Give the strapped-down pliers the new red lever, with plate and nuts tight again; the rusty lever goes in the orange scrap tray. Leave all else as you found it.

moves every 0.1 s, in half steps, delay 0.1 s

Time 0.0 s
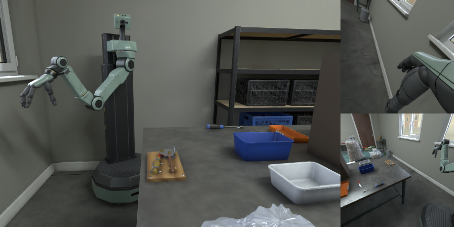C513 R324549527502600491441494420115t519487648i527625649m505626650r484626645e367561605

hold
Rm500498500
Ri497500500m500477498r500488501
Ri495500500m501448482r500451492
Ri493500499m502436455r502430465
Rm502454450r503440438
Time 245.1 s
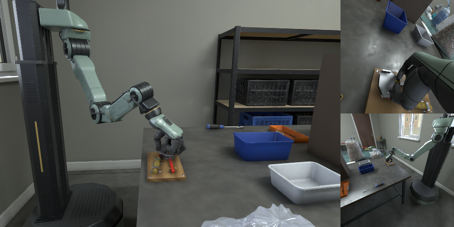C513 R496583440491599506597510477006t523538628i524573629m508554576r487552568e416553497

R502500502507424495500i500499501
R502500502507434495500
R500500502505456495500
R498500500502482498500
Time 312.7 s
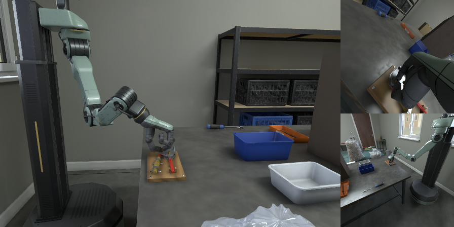C513 R490582445512599492595491529000t522544628i525567630m508554575r487552567e407559499

R498504500509576493500
R498504500507572493500
R498504502507570493500t501506498i501494497
R498504502507570495500
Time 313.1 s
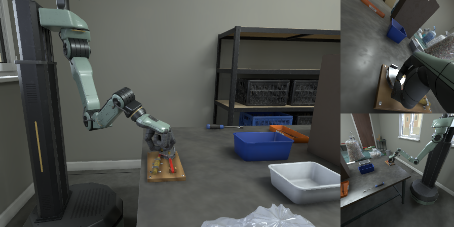C513 R489582445512599493597487478000t522544628i525567630m508554575r487552567e401567511

R498504500505570495500
R498502500505568495500
R498502502507568495500
R498504502507570495500
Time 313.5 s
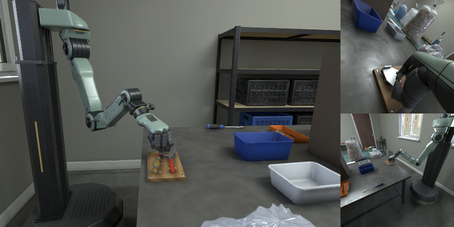C513 R489582445512599492567486428000t522544628i525568630m508554575r487552567e401570519

R498504502507570495500
R498502502507572495500
R498502502507574495500
R500504502509576495500
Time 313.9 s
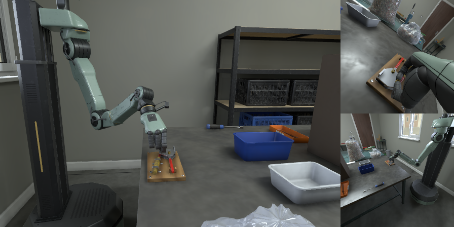C513 R488582445513599492520490403000t522544628i525568630m508554575r487552567e407569522

R500502502509580495500
R500502502509584495500
R500502502509580495500
R498502502506548497500
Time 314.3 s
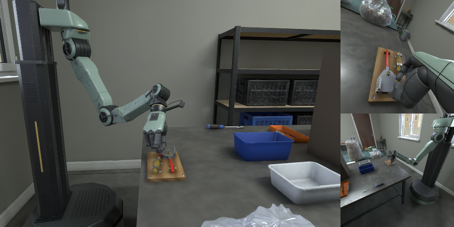C513 R488583446513599491461497408000t522544628i525567630m508554575r487552567e420562519

R498502500504516502500
R498502500502502502500
hold
Rt501505499i501495498
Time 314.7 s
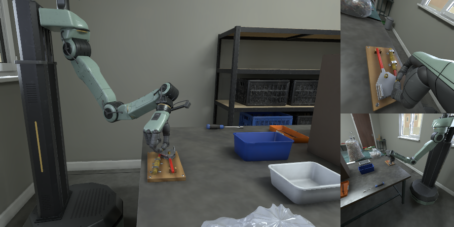C513 R488583446512599491441500419000t522544628i525567630m508554575r487552567e425557517

R500502498500498500500t500502499i500498499
R500502498500492500500t500499500i500501500
R500502498498474502500
R500502498495452505500t500499500i500501500
R498502498493434505500t500499500i500501500
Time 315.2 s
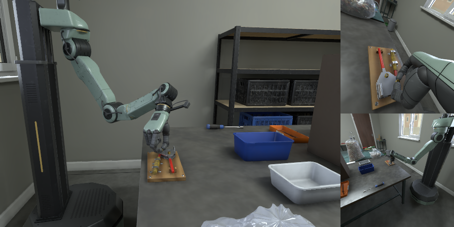C513 R488583446512599492449499414000t522542628i525569630m508554575r487552567e424559518

R500500498491424505500t500497500i499503500
R500500498489422505500i499503500
R500500496489424505500t500497500
R500500496491426505500
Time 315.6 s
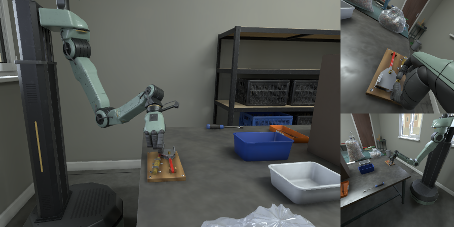C513 R488583446512599492493493400003t522540628i524571630m508554575r487552567e412567521

R502500498493428505500t500498500
R502500498492430503500
R502500498490432503500i500499500
R500500498490432503500
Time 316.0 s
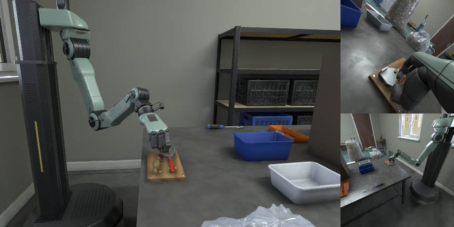C513 R489583445511599492547488412006t522538628i524572630m508554575r487552567e403570520

R502500498492432503500
R502500498493432505500t499500501
R502500500493430505500
R504500500493428505500
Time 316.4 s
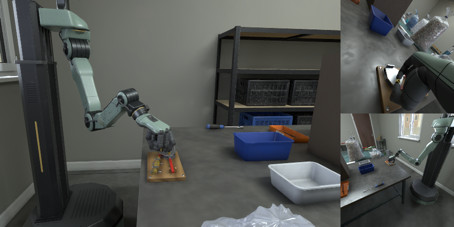C513 R489583445512599491587486454006t522538628i524571630m508554575r487552567e401569515

R502500500493428505500t500501501
R502500500493424505500
R502500498491420507500
R502500500491418507500
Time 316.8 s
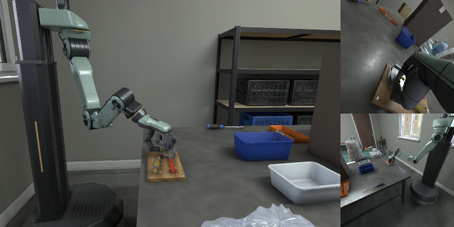C513 R490583445512599491599488500004t522540628i524571630m508554575r487552567e404563504

R502500500491416507500
R502500502491418507500t499498501
R502500502493430507500
R500500502497448504500t500498500i500501500
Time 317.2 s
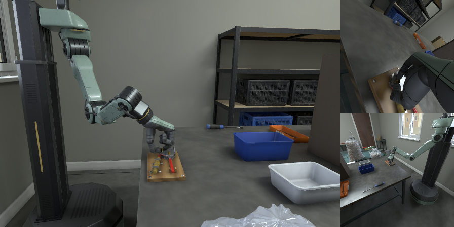C513 R490583445513599491576497565004t522540628i524571630m508554575r487552567e413551492

R498500500498472502500
Rt500500499
R500500500t500502499
R500500500500500500500t500502500
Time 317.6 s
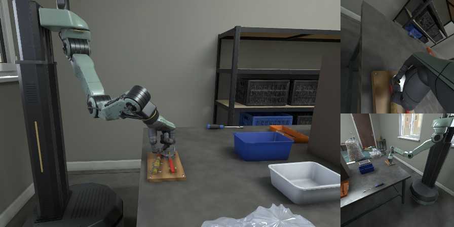C513 R490583445513599492557499582006t522538628i524572630m508554575r487552567e417545487

hold
Ri500500501m500499514r500497513
R500500500500502500500t500504500i500496501
hold
R500500500500504500500t500504500
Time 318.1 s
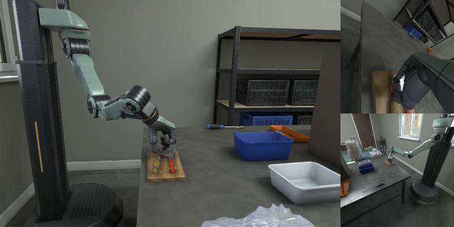C513 R490583445513599492557499582003t522540628i524572630m508552583r487549574e417545487

R500500500500508500500t501503498i501498498m499500500r500500499
R500502500504526498500t501508496i501493496m500500496r500500496
R500502500506546497500t502512493i502490493
R500500500507566495500i502491495m500500496r500500496
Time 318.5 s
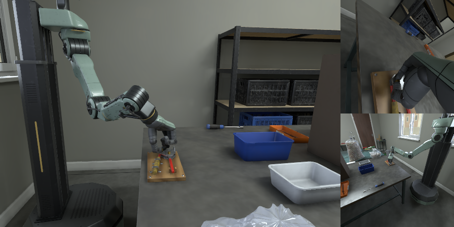C513 R490582445512599492562499578000t522543628i525568630m508553589r487549579e415547489

R500498498509580493500t502512495i502490495m500500496r500500497
R498498500509582491500t502511496i502490496m500500496r500500497
R498498500509580491500m500500496r500500497
R498500500509578493500t501509496i501491496m500500496r500501497
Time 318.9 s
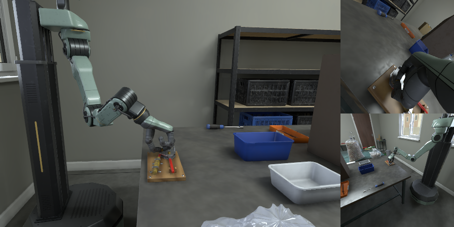C513 R490583445512599492595491529000t522544627i525567629m508553582r487549574e406560499

R500500500507574495500t502508496i501492496r500501497
R500500500507570495500t502507497i501493496m500500497r500501497
R498500500507568493500t501506498i501494497m500501497r500501497
R498500500507568493500t501506498i501495497
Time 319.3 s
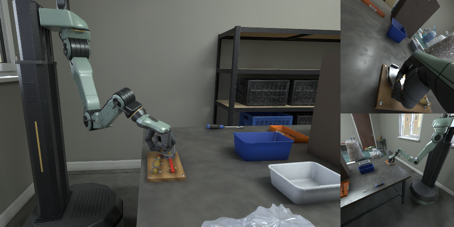C513 R489583445512599492597487478000t522544628i525567630m508553579r487550570e401567511

R498500500507568495500t501505498r500502499
R498502500507568495500
R498502500507568495500t501505498i500496497
R498500500507568495500
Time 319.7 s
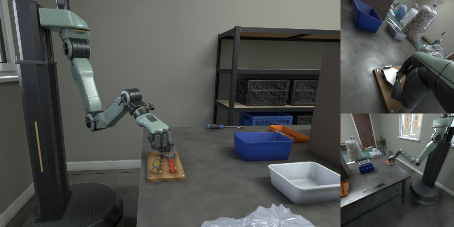C513 R489583445513599492567485427000t522544628i525568630m508554576r487552568e401570519

R498500502507570495500i501495497
R498500502507572495500t501506498i501494497
R498500500509572495500t501506497
R498500500509574495500t501507497i501492496
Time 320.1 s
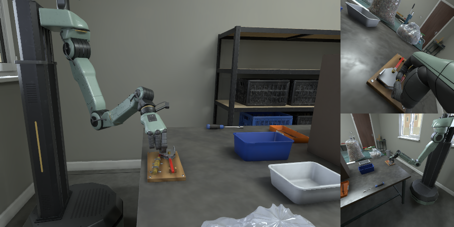C513 R488583445513599492520489403000t522544628i525568630m508554576r487552568e407569522

R498500502509580495500
R500500502511584495500i501493497
R500500502511578495500
R498498502506548497500
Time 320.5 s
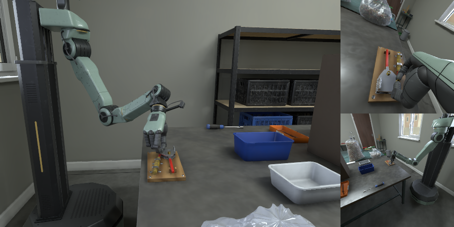C513 R488583446513599492460497408000t522544628i525567630m508554576r487552568e420561519

R498498500502516500500t501507497i501494497
Rt501506497i501495497
Rt501506498
R500500500500500500500i501495498
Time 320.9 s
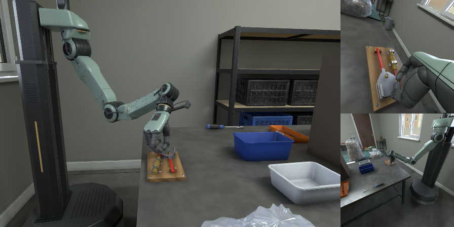C513 R488583446512599491441500419000t523543628i525567630m508554576r487552568e426557517

hold
hold
hold
R498500500500496500500t501505498i501496498
